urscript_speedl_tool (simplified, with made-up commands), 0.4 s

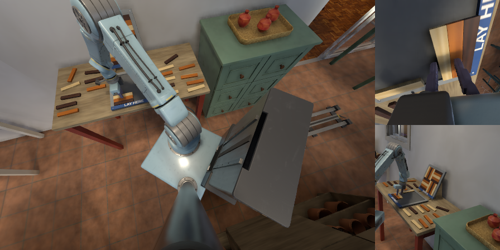R -412 650 475, 5 98 -18, 28 -18 -94, 30. Camera 685, 0 93 37, 100 0 0

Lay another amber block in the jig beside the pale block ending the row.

speedl(in_tool([-0.040, -0.016, -0.076, 0.06, 0.00, -0.01]), a=5)
rq_move(148)
